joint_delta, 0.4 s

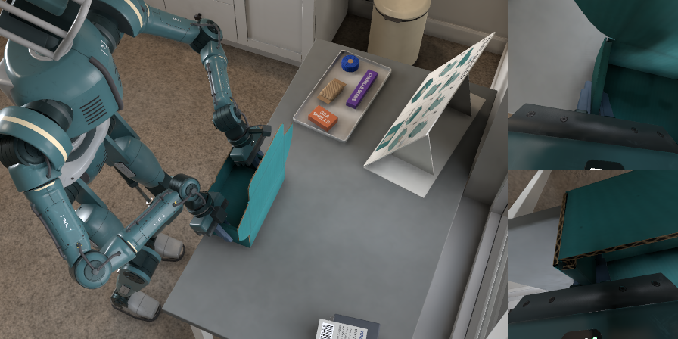R joints 36 32 -68 108 16 -83 75, 454 -117 804, 50 -5 -86, 12 99 1, 10. L joints 40 34 -69 104 23 -72 60, 484 117 804, 50 -6 -86, -12 -99 0, 9. Torso joints 427. Base. Camera 842 -841 2322, -21 52 -83, 95 30 -5

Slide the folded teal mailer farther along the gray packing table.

R516510516466527532467499 L518461505449503504490491 B500500500
